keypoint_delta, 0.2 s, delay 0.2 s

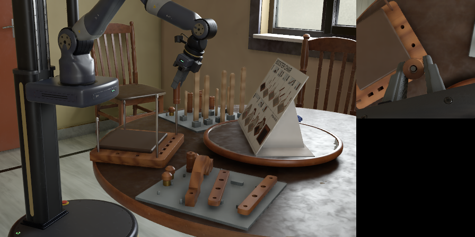R -1 317 1579, -40 89 22, 49 0 87, 24. Base. Camera 535, 0 27 96, 100 -1 0

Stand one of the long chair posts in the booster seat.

R499577500513501521489501479 B500500500
